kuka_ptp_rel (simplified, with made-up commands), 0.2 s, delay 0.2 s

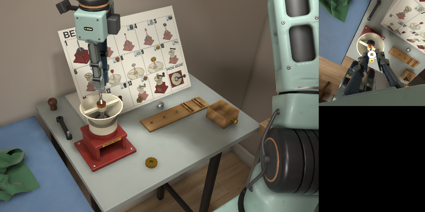R joints -145 -41 -102 95 -41 79 2, 491 135 244, 0 -1 -100, 73 -69 1, 24. Torso joints 424. Base. Camera -117 405 679, 63 -47 -62, -57 -82 5

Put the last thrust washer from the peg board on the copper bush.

PTP_REL {A1 0.07, A2 -0.14, A3 -0.08, A4 0.27, A5 -0.21, A6 -0.64, A7 0.21}
GRIP(22.0)
